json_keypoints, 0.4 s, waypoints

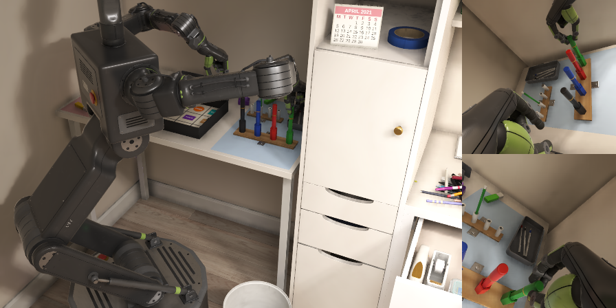R 559 -133 141, 0 0 -100, 88 47 0, 7, tips 15 36 124, 24 58 125, 6 58 125, -10 43 56, -22 42 51. L 403 101 193, 0 0 -100, -94 34 0, 8, tips 15 -30 125, 16 -63 126, 6 -43 74, -10 -40 66, -22 -39 59. Base. Camera -402 -1419 1006, 41 73 -55, 87 -49 0
{"right": {"points": [558.9, -132.5, 260.7, 546.5, -139.0, 140.8, 570.5, -126.1, 140.7], "thumb": [15.0, 35.9, 123.9], "index": [24.0, 58.2, 125.1], "middle": [6.1, 58.1, 124.7], "ring": [-10.1, 43.1, 55.9], "little": [-21.9, 41.8, 50.8]}, "left": {"points": [403.1, 101.2, 313.3, 390.1, 105.3, 193.3, 416.5, 95.9, 193.4], "thumb": [15.5, -30.1, 124.6], "index": [15.5, -63.1, 125.7], "middle": [6.4, -43.4, 74.2], "ring": [-10.1, -40.3, 65.6], "little": [-21.5, -39.1, 59.5]}, "base": [0.0, 0.0, 0.000]}

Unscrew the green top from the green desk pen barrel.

{"right": {"points": [559.8, -132.3, 260.5, 539.1, -132.5, 140.6, 578.8, -131.4, 140.3], "thumb": [15.0, 28.9, 124.1], "index": [24.1, 65.1, 124.7], "middle": [6.1, 65.1, 124.4], "ring": [-10.1, 41.1, 57.9], "little": [-21.9, 40.8, 52.8]}, "left": {"points": [402.9, 101.3, 313.4, 390.0, 105.4, 193.3, 416.3, 96.0, 193.4], "index": [15.4, -62.8, 125.6], "middle": [6.4, -43.3, 73.5], "ring": [-10.1, -40.3, 65.3], "little": [-21.3, -39.1, 59.5]}, "base": [-0.1, 0.0, 0.000]}
